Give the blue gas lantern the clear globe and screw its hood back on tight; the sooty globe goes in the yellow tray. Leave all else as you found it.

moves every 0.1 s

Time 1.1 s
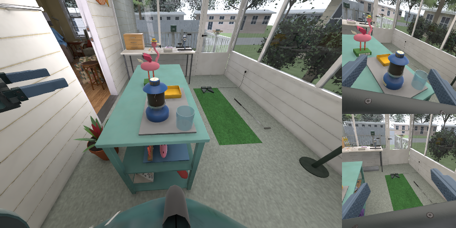C539 R623498317520507598595475483110e631564243 L423527324554507584584500446110e389592249

hold
R500498500 L500498500
R500492500e500492500 L500492500e500492500
R500485500e500485500 L500485500e501484500
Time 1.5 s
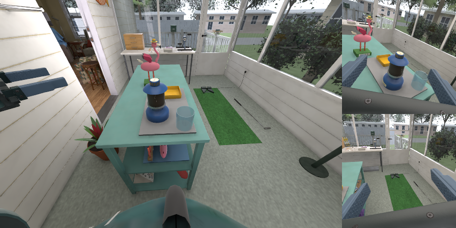C539 R623498317520507598595475483110e631565243 L423526324554507584584500446110e389593249

R500478500e500478500 L500478500e500478500
R500474500e502473499 L500474500e497474502
R500473500e502473499 L500473500e496474502
R500477500e501477500 L500477500e499478501
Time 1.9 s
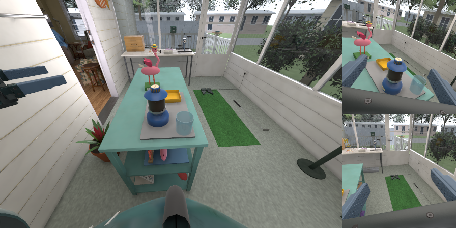C539 R623496317519507598595475483110e632563243 L423525324554507584584500446110e388592249

R500480500e500480500 L500480500e501480500
R500480500e500480500 L500480500e500480500
R500480500e500480500 L500480500e500480500
R500480500e500480500 L500480500e500480499
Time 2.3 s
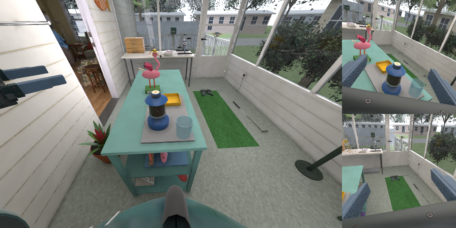C539 R623496317519507598595475483110e632563243 L423525324554507584584500446110e388592250

R500480500e499481500 L500480500e501480499
R500481500e499482501 L500481500e502481499
R500485500e497486501 L500485500e504484498
R500491500e498492501 L500492500e504491497
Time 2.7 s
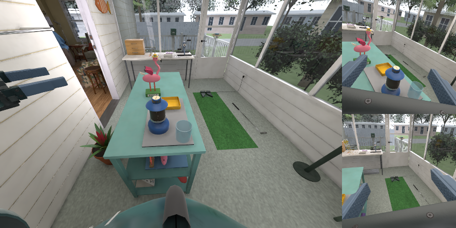C539 R623498317520507598595475483110e631564243 L423527324554507584584500446110e389593249

hold
hold
L500499500
hold
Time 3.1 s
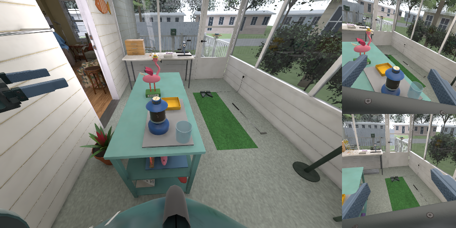C539 R623498317520507598595475483110e631564243 L423527324554507584584500446110e389592249

hold
hold
R500500500 B501498501
B501495503
B502492505
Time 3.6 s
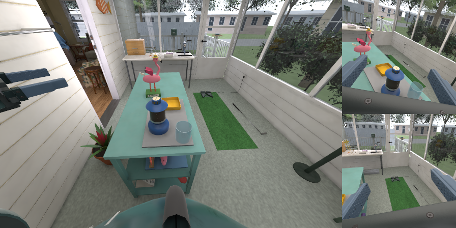C539 R623498317520507598595475483110e631564243 L423527324554507584584500446110e389592249

B503490507
B504488508
B504486509
B505484510
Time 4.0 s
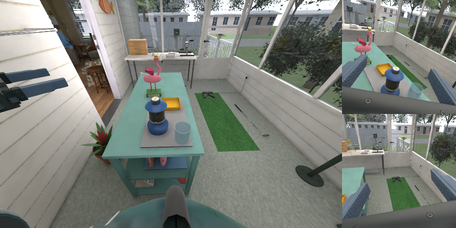C539 R623498317520507598595475483110e631564242 L423527324554507584584500446110e389592249

B505482512
B506479514
B507477515
B507475516
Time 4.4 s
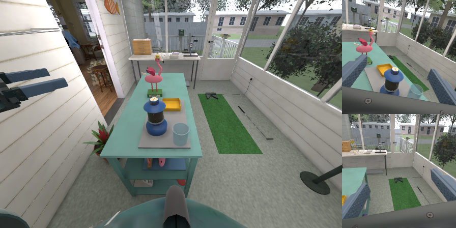C539 R623498317520507598595475483110e630564242 L423527324554507584584500446110e388592249

B508474517
B508472519
B509470520
B510468521
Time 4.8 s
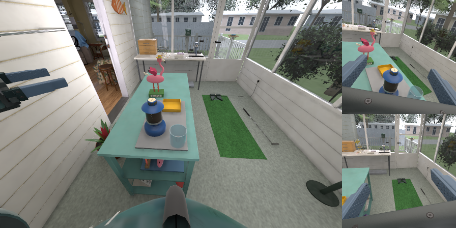C539 R623498317520507598595475483110e630564242 L423527324554507584584500446110e388592249

B510467521
B510466522
B511465523
B512463524
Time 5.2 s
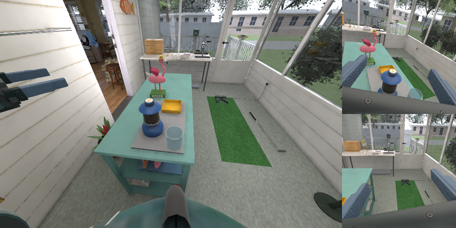C539 R623498317520507598595475483110e630564242 L423527324554507584584500446110e388592249

B512462525
B512461526
B512461526
B512460526
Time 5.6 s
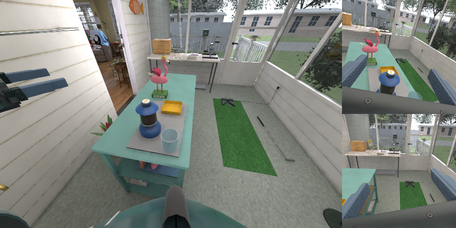C539 R623498317520507598595475483110e629564241 L423527324554507584584500446110e387592249

B512459526
B512459527
B513459527
B513459527
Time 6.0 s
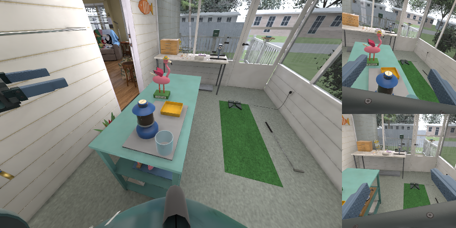C539 R623498317520507598595475483110e629564241 L423527324554507584584500446110e387592249

B513459527
B512459527
B512459527
B512460526
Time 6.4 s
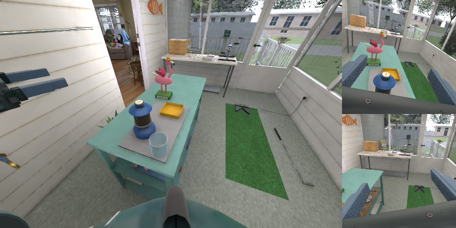C539 R623498317520507598595475483110e629564241 L423527324554507584584500446110e387592249

B513461526
B512461525
B512462525
B511463524
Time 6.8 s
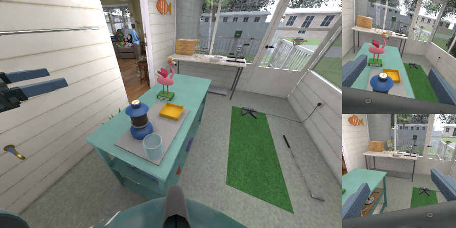C539 R623498317520507598595475483110e629564242 L423527324554507584584500446110e387592249

B511465523
B510466522
B510467522
B510468521
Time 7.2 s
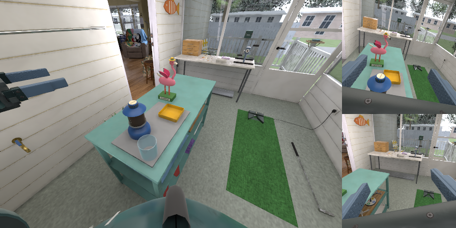C539 R623498317520507598595475483110e630564242 L423527324554507584584500446110e388592249

B509470520
B508472518
B508473517
B508475516
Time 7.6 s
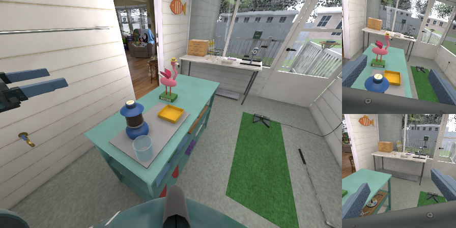C539 R623498317520507598595475483110e630564242 L423527324554507584584500446110e388592249

B507477515
B506479514
B505481513
B505484511
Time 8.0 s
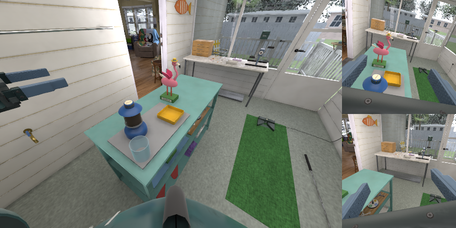C539 R623498317519507598595475483110e630564242 L423527324554507584584500446110e388592249

B504486509
B503488507
B503490506
B502493505
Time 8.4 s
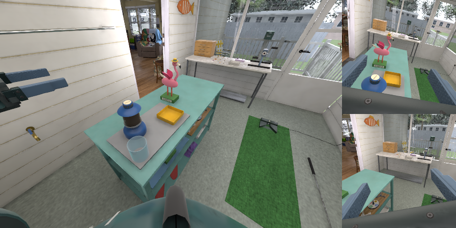C539 R623498317519507598595475483110e631564243 L423527324554507584584500446110e389592249

B501495504
hold
B502498503
B505494509
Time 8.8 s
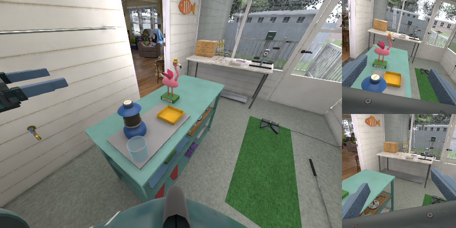C539 R623498317519507598595475483110e631564243 L423527324554507584584500446110e389592249

B510487519
B515481528
B520476536
B523472543
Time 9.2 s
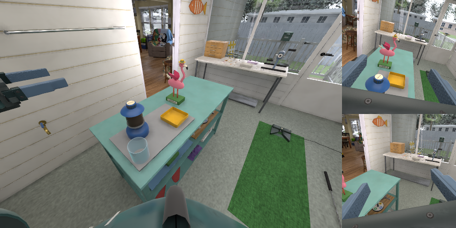C539 R623498317520507598595475483110e630564240 L423527324554507584584500446110e388592249

B526468548
B528466551
B529465553
B528466553
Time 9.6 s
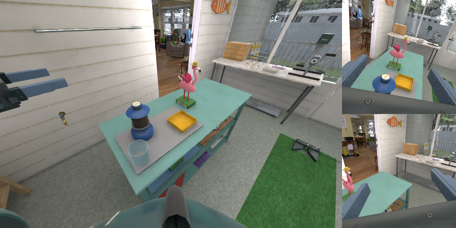C539 R623498317520507598595475483110e629564239 L422527324554507584584500446110e388592249

B527468551
B525470546
B522473541
B518478534
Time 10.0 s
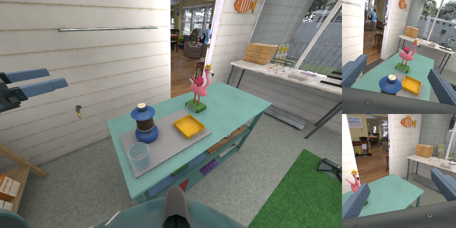C540 R623498317520507598595475483110e630564240 L422527324554507584584500446110e388592249

B513484526
B508490516
hold
hold
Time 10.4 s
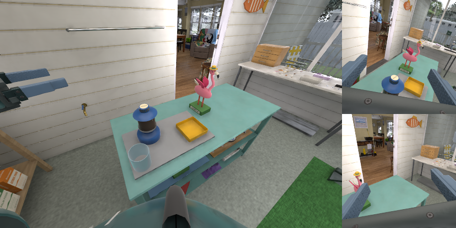C539 R623498317519507598595475483110e631564243 L423527324554507584584500446110e389592248

hold
hold
hold
R494510505499499500500 L507508509497500502500
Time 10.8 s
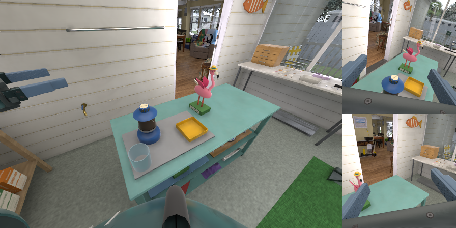C539 R622498317519507598595475483110e631564243 L423527324554507584584500446110e389592249

R486520510498498500500 L515517518494501505500
R478530516496496500500 L522525527491502508500
R474537520495495500500 L527530532489502510500
R472540521495495500500 L530533535487502511500
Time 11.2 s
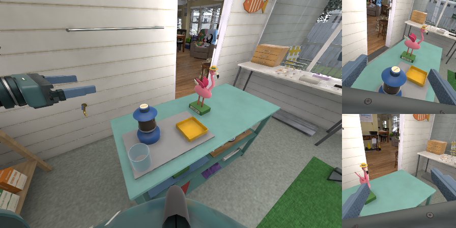C539 R613512324514512598596474490110e629570243 L433538336554526580583502444110e384586251

R470541521495495501500 L529535535486502511500e489472527
R469541520495495501500 L527534534486502512500e497476535
R467541520494494500500 L527533532486502513500e507480542
R465540519494493500500 L525530530485502513500
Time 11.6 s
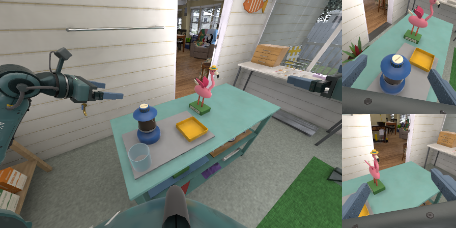C539 R599529332506520598596474499110e626576243 L444552351550551570580504440110e383576265

R464538518494493500500 L524528528485502513496
R462537517493493501500 L522526526485502513500
R460535515493493501500 L520524523485503513496
R458534513492493500500 L517522520485503512500
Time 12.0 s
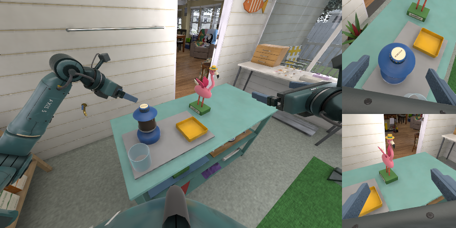C539 R583544339497530595596475511110e625577245 L453563361541573554577505436103e392570284

R456532512492492500500 L516520518486502512497
R454530511492491500500 L514518517486502513500
R452529510491491501500 L513517515486502513496
R451527508491491501500 L510515513485502513500
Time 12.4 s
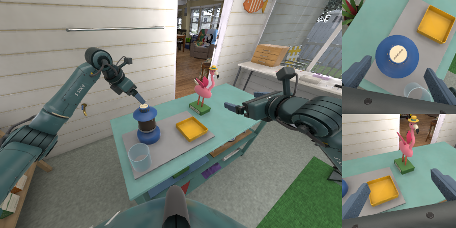C539 R563557344485541590594477525110e620579257 L458571368527589535574504433096e404564297

R450525507491491501500 L509514512485502513497
R449523505491490500500 L509512510486502512500e529475521
R448521504490490500500 L508512509486502512497e529474518
R447519502490490500500 L506511509486502512500e530473515
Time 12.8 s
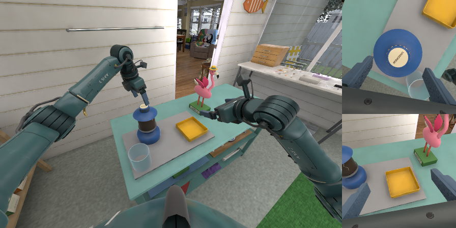C539 R541567346474553581589482541110e608584271 L462577372511598514571501430090e417554306

R446517500490490501500 L506510509487502511500e534474514
R446516499490490501500 L505507507490501509500e529479509
R446515499490490501500 L503504504494501506500e522488506
R446515499490490500500 L501502502497501503500
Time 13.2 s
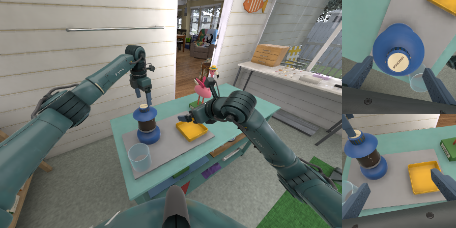C539 R518573345462564567582490556110e593587283 L464580375500600500569500428090e429545311

R447514499491490500500 L500501501
R450513499491491501500
R455512498492492501500
R465509499493493500500
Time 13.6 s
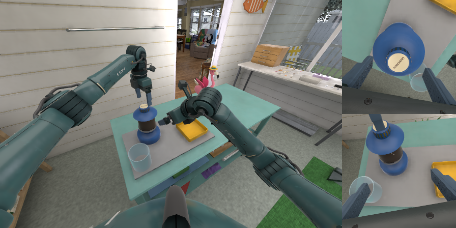C539 R498579345455571554575498567110e579586291 L464580375500600500569500428090e431545311

R476506499495495500500
R488503499
hold
hold
R501500501
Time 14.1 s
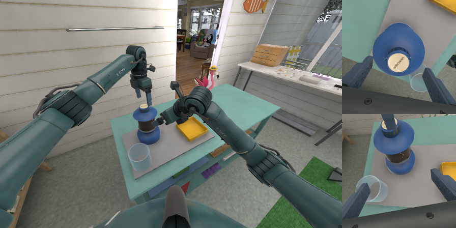C539 R493580344453573550573500569110e574586293 L464580375500600500569500428090e430545311

L500500500500502500496
L499503500500513500500
L499505499500527500497
L499508498500539500500
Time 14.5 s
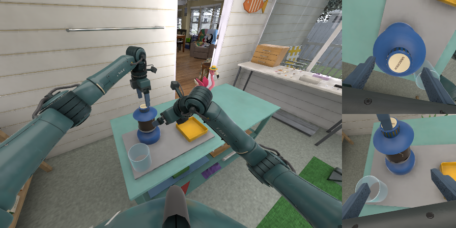C539 R493580345453573550573500569110e574586293 L463581375500600500554500416083e430545311

L499510498500547500497
L498511498499551501500
L498510497499551500500
L499510498499551500500
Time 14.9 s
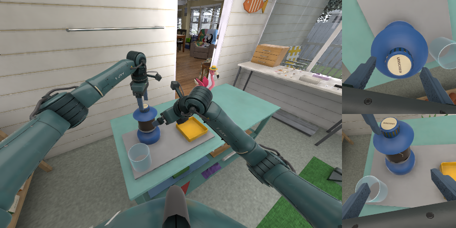C539 R493580344453573550573500569110e574586293 L463585374500600500486500401080e427546310

L499510499500551500500
L499510500500551500500
L499510499499551500500
L500510500499552500500
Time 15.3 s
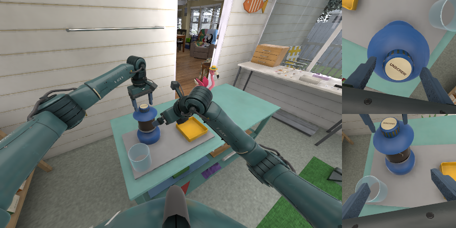C539 R493580345453573550573500569110e574586293 L463589373500600500423500436080e425547310

L500510500500550500500e499506499
L500508500500542500500
L500506500500532500500
L500503500500518500500
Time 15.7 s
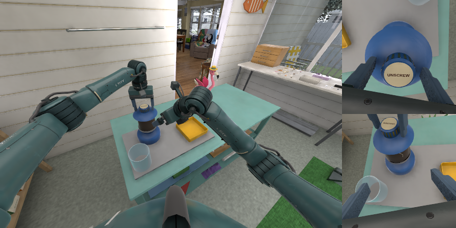C539 R493580344453573550573500569110e574586293 L463593374500600500400500493080e425548309

hold
hold
L500500503500499500487
L500500505500500500464
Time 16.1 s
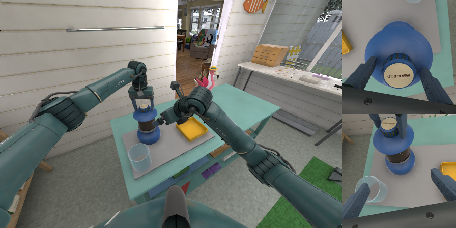C539 R493580345453573550573500569110e574586293 L463593374500600500400500498075e425548310

L500499504
hold
hold
hold
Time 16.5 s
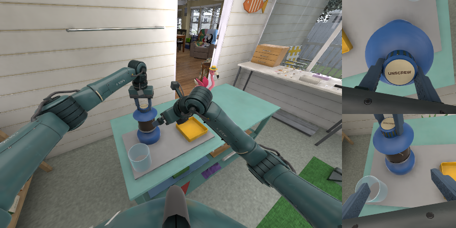C539 R493580345453573550573500569110e574586293 L463593375500600500400500499052e426548310

hold
L500501500
L500504500
L500507500500499501500
L499508500500494500500
L499508500500487500500
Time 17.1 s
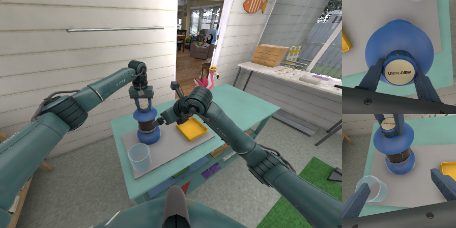C539 R493580345453573550573500569110e574586293 L462593375501600501400501494052e426548310

L499508499500479500500
L499508499500472500500
L499507499499464500500
L500507499499457500500
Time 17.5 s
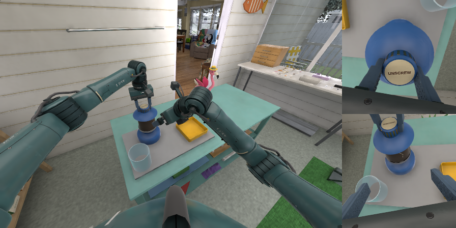C539 R493580345453573550573500569110e574586293 L462593375500600501412500453052e426548310

L500505498499450500500
L500504498500444500500
L501502498500441499500
R500500500 L502501498500440499500
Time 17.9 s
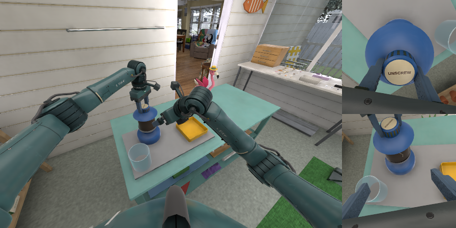C539 R493580345453573550573500569110e574586293 L462593374499600500473500404052e426549310

L503500498500441499500e502508499
L503500499501441499500
L504500499501441499500
L504500500501440499500
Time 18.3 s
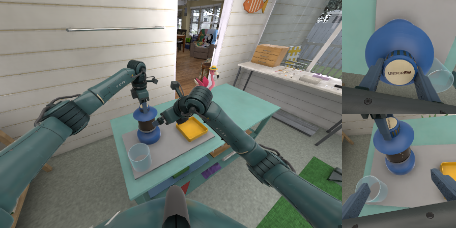C539 R493580344453573550573500569110e574586293 L462593373500600499555499417052e427552309

L505500501502440500500
L505500502502441500500
L504500502502441500500
L504500503502440500500e505508499
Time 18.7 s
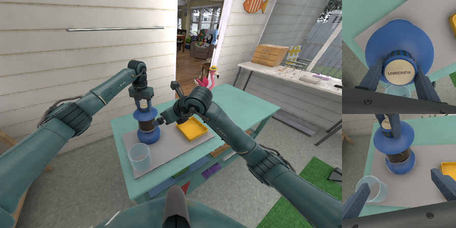C539 R493580344453573550573500569110e574586293 L463593373500600498599499488052e428553310

L504500504502440500500
L503500504502440501500
L502500504502440501500
L502500504502441501500
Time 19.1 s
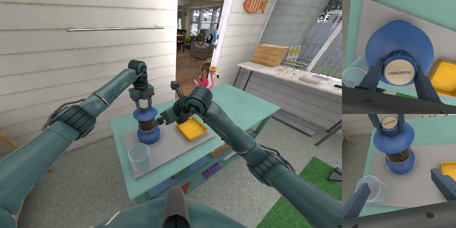C539 R493580345453573550573500569110e574586293 L463593374501600499574500568052e430556310

L501500504502441501500
L500500504501440501500
L500500504501440500500
L500500503501442500500
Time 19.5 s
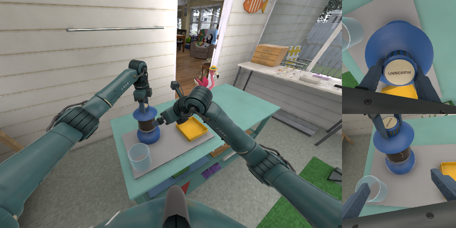C539 R493580344453573550573500569110e574586293 L463593374500600499497501600052e432557310

L499500503501452500500
L499500503501466500515
L499499503501481500500
L500499501500493500500
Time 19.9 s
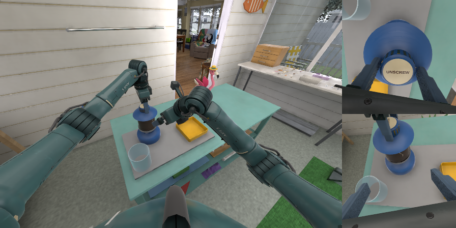C539 R493580344453573550573500569110e574586293 L463593375500600500456500590067e433558309

hold
L501500500500503500500
L501500500500514500500
L500500500500527500500
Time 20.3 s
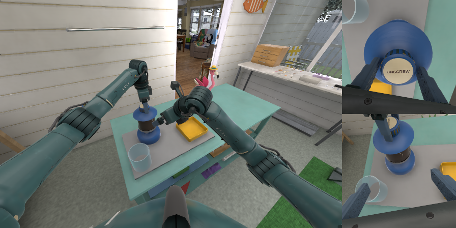C539 R493580344453573550573500569110e574586293 L463593375500600500469500595067e433558309

L500500499500542500500
L500500498500553500500
L501500498499558500500
L501500499499559501500
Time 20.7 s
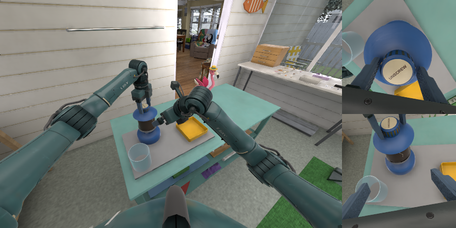C539 R493580344453573550573500569110e574586293 L464593374500600500543500590067e431556309

L500500499500559500500
L499500498500559500500
L498501499500560500500
L499500499499560500500
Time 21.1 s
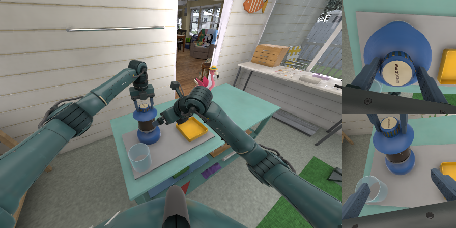C539 R493580344453573550573500569110e574586293 L463593374500600500597500525067e428554309

L499500499499559500500
L499500499500559500500
L499500500500559500500
L498500500500559500500
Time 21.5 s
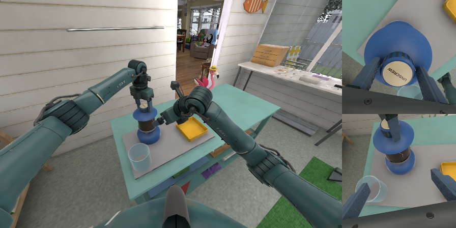C539 R493580344453573550573500569110e574586293 L463593374500600500582500443067e427551309

L498500501500559500500e499498501
L499500501500559500500
L500501501499559501500
L499500501499560501500
